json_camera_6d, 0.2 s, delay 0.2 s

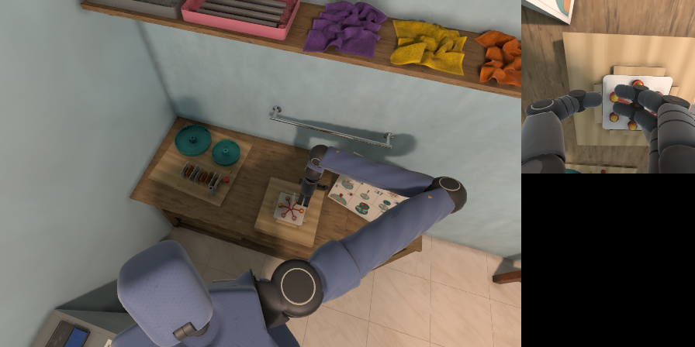R 222 115 1371, -1 49 87, -33 82 -46, 16, tips 0 -20 158, 15 18 160, -15 18 160. Base. Camera 1371, 0 -48 -88
{"arm": {"position": [0.222, 0.115, 1.371], "rotation": [0.945, 0.293, -0.147, -0.328, 0.824, -0.463], "gripper": 0.016, "thumb": [0.000, -0.020, 0.158], "index": [0.015, 0.018, 0.160], "middle": [-0.015, 0.018, 0.160]}, "base": [0.000, 0.000, 0.000]}

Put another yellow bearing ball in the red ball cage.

{"arm": {"position": [0.168, 0.063, 1.410], "rotation": [0.770, 0.566, -0.296, -0.638, 0.669, -0.380], "gripper": 0.016, "thumb": [0.000, -0.020, 0.158], "index": [0.015, 0.018, 0.160], "middle": [-0.015, 0.018, 0.160]}, "base": [0.000, 0.000, -0.001]}
